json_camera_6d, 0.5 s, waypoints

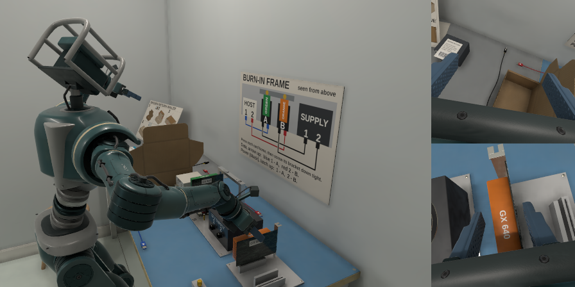R 120 273 935, 57 65 51, 45 27 -85, 51. L -400 -229 1478, 68 33 66, 61 24 -75, 110. Base. Camera 669, 0 -95 -31
{"right": {"position": [0.120, 0.273, 0.935], "rotation": [0.690, -0.711, 0.137, 0.451, 0.275, -0.849], "gripper": 0.051}, "left": {"position": [-0.400, -0.229, 1.478], "rotation": [0.401, -0.915, 0.040, 0.613, 0.237, -0.753], "gripper": 0.110}, "base": [0.000, 0.000, 0.000]}

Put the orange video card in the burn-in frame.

{"right": {"position": [0.121, 0.296, 0.943], "rotation": [0.700, -0.700, 0.138, 0.447, 0.278, -0.850], "gripper": 0.051}, "left": {"position": [-0.400, -0.229, 1.478], "rotation": [0.401, -0.915, 0.039, 0.614, 0.237, -0.753], "gripper": 0.110}, "base": [0.000, 0.000, 0.000]}
